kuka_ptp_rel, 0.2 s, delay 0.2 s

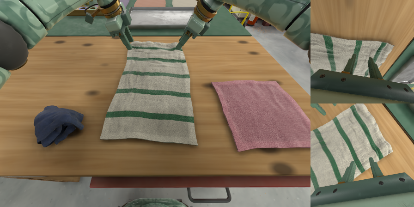R joints 117 22 -90 57 129 -85 -10, 741 -106 884, 23 38 -89, 93 -37 8, 41. L joints 115 14 -83 47 -115 98 -92, 747 108 880, 19 -26 -95, 98 -5 21, 36. Torso joints 128. Base. Head 0 54. Camera 245 0 1146, 58 0 -81, 0 -100 0

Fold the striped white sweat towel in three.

R: PTP_REL {A1 -0.12, A2 -0.63, A3 0.70, A4 -0.16, A5 3.56, A6 -5.68, A7 -3.10}
L: PTP_REL {A1 0.04, A2 0.14, A3 -0.32, A4 -0.19, A5 2.10, A6 4.06, A7 -1.40}
L: GRIP(41.9)
